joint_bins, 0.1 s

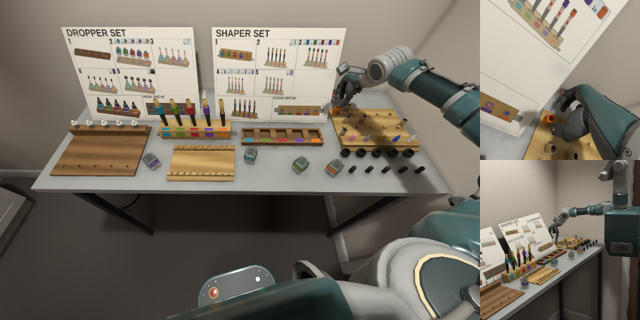R joints 78 77 -84 79 70 -49 30, 580 -528 68, 0 -1 -100, 94 -35 1, 31, tips 15 24 124, 24 70 126, 6 70 125, -10 40 66, -22 39 60. Torso joints 644. Base. Camera 121 -23 533, 53 -14 -83, -25 -97 0

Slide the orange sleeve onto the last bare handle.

134 127 116 127 129 134 130 64 128 132 128 128 123 128 128 125 128 128 128 128 128 128 128 128 128 128 128
